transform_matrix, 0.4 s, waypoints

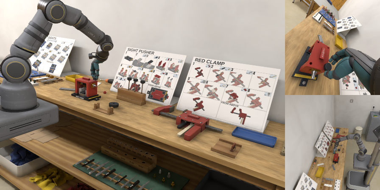R 499 11 124, 1 -1 -100, 41 91 0, 30, tips 13 18 105, 20 60 106, 6 61 105. Base. Camera -444 -924 422, 80 53 -28, 57 -82 7
matrix: -0.910 0.414 0.006 0.499 0.414 0.910 -0.008 0.011 -0.008 -0.005 -1.000 0.124; gripper: 0.030; thumb: 0.013 0.018 0.105; index: 0.020 0.060 0.106; middle: 0.006 0.061 0.105
base: 0.000 0.000 0.000

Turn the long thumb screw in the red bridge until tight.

matrix: -0.963 0.269 0.002 0.498 0.269 0.963 -0.005 0.011 -0.003 -0.004 -1.000 0.118; index: 0.020 0.060 0.105
base: 0.000 0.001 0.000
